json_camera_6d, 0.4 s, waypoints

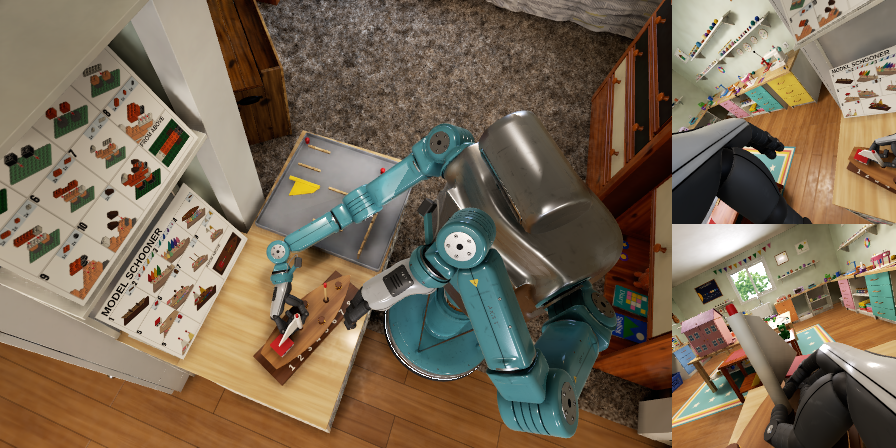R -97 291 1170, 68 73 9, -66 66 -37, 3, tips 18 34 106, 18 58 108, 6 45 63. L 76 137 722, 0 47 89, 90 -39 20, 96, tips 15 12 123, 21 -106 124, 4 -106 125. Base. Camera 1273, 0 -47 -88
{"right": {"position": [-0.097, 0.291, 1.170], "rotation": [0.329, -0.193, -0.924, -0.658, 0.655, -0.371], "gripper": 0.003, "thumb": [0.018, 0.034, 0.106], "index": [0.018, 0.058, 0.108], "middle": [0.006, 0.045, 0.063]}, "left": {"position": [0.076, 0.137, 0.722], "rotation": [-0.436, -0.796, 0.420, 0.900, -0.388, 0.199], "gripper": 0.096, "thumb": [0.015, 0.012, 0.123], "index": [0.021, -0.106, 0.124], "middle": [0.004, -0.106, 0.125]}, "base": [0.000, 0.000, 0.000]}

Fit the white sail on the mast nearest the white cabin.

{"right": {"position": [-0.097, 0.291, 1.169], "rotation": [0.331, -0.191, -0.924, -0.658, 0.655, -0.371], "gripper": 0.007, "thumb": [0.018, 0.030, 0.107], "index": [0.018, 0.061, 0.108], "middle": [0.006, 0.045, 0.063]}, "left": {"position": [0.076, 0.137, 0.722], "rotation": [-0.436, -0.796, 0.420, 0.900, -0.388, 0.199], "gripper": 0.096, "thumb": [0.015, 0.012, 0.123], "index": [0.021, -0.106, 0.124], "middle": [0.004, -0.106, 0.125]}, "base": [0.000, 0.000, 0.000]}
